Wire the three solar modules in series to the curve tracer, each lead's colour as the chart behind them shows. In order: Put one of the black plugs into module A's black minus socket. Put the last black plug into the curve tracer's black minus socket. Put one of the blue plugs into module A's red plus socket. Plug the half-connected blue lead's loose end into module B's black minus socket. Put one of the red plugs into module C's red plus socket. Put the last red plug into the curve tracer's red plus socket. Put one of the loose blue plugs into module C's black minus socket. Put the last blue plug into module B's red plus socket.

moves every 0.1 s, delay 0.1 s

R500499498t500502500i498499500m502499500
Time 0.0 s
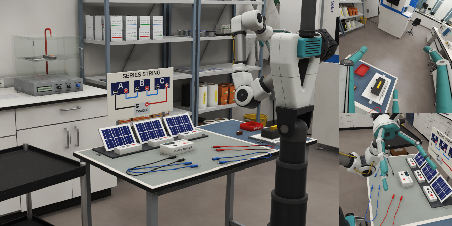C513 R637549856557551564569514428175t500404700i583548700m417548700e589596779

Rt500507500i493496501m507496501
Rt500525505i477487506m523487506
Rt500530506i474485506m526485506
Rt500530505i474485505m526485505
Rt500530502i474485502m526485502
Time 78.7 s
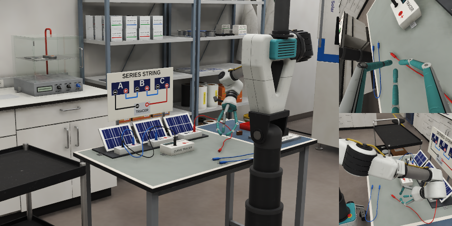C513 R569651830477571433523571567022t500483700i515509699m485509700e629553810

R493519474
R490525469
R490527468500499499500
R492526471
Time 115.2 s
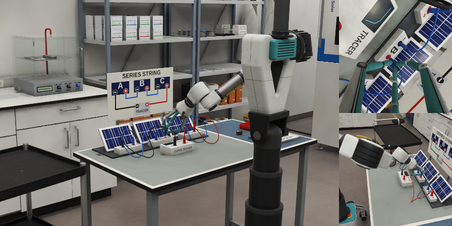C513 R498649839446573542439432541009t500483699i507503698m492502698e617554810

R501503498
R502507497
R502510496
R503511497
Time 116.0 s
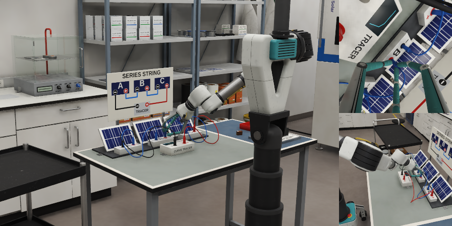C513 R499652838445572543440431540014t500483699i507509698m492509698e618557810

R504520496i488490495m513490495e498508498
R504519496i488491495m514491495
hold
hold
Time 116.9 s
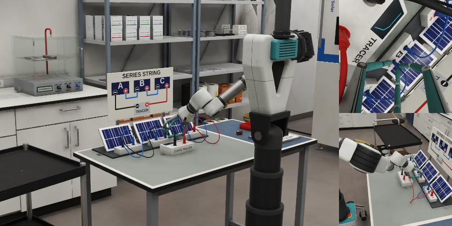C513 R500654837445571543440430539020t500483699i506514698m491513698e618559809

R495488502
R497490500i487496495m513496496
Ri487500496m512500496
Ri486502496m511503497
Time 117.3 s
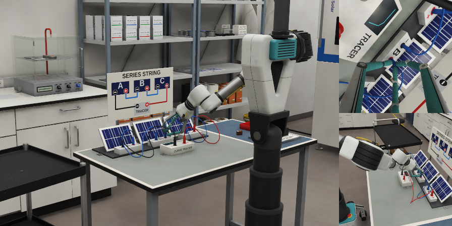C513 R498652838446573542439432541010t500483699i508503698m493502698e617556810

Ri484501496
R500495499
Ri509506501m492507501
Rt500494500i516510501m485511501
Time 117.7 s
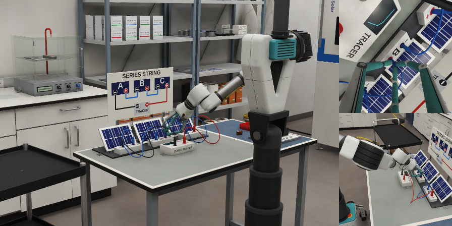C513 R498652838446573542439432541010t500483699i507503698m492503698e617555810

Rt500489500i524514501m478515501
Rt500484501i519510501m482510501
Rt500483500i514508500m486507500
Rt500483500i511506500m488506500
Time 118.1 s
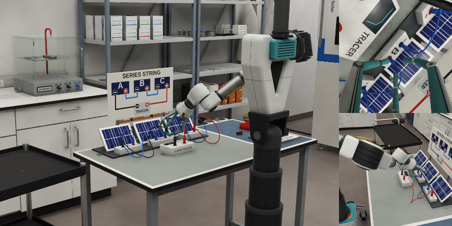C513 R498651838446573542439432540055t500469700i530517699m470518700e617555810

Rt500483500i513507500m487507500
Rt500483500i514508500m485508500
Rt500483500i515509500m483510500
Rt500486500i513508500m482511500
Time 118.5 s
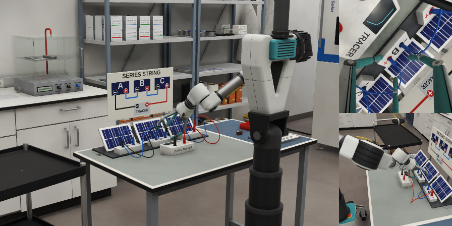C513 R498651838446573542439432540088t500449700i544525700m457525700e617555810

Rm485509499
Ri506503500m490506499
Ri505502500
R500498498m497502499
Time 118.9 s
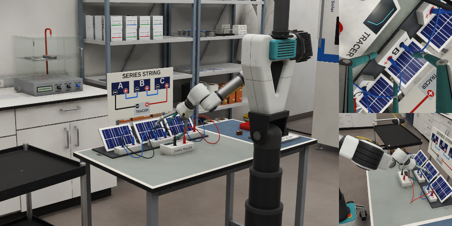C513 R498651838446573542439432540121t500435700i556532700m438536699e617555810

R501496497i504502499m499501499
R505491495499500499500m500500499e503491502
R509484492498500497500m501500500e505481504
R516473486496500495500i501500500m501499501e511472505
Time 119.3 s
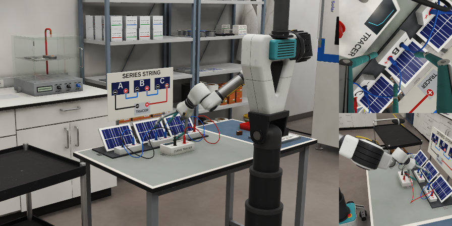C513 R499650838447574542439432541122t500435700i558534699m439535699e618554810

R523465481495500493500i500499500m501499501e517464505
R531459475494500492500i498499500m501499500e525461504
R537457469494500492500m502499500e533468502
R544457464495500493500e543477499
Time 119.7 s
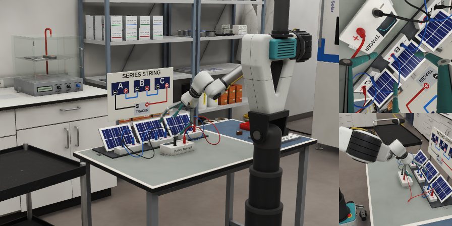C513 R510637829453581536433441545119t500435700i558533699m443532699e626540812

R548456461495500494500e547480497
R551457459496500494500e547478495
R551458459496500494500m501500500
R547460461496500494500
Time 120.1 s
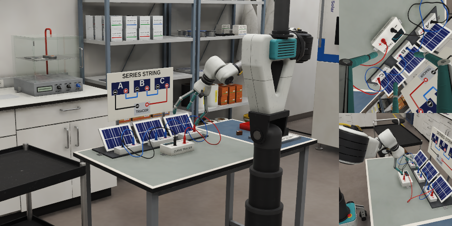C513 R527622816459585532430448548119t500435700i557533699m443533699e642533810

R541465465496500495500
R532472472497500495500
R523480480
R513488488
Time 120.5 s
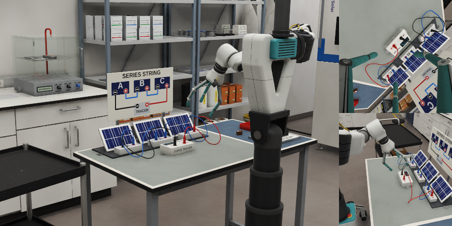C513 R539613806463588529427453550119t500435700i557533699m443533699e651530808

R506494494499500499500
hold
hold
hold
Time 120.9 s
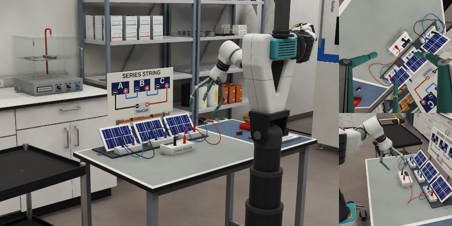C513 R542611804464589528427454550119t500435700i557533699m443533699e654529807

hold
hold
hold
hold
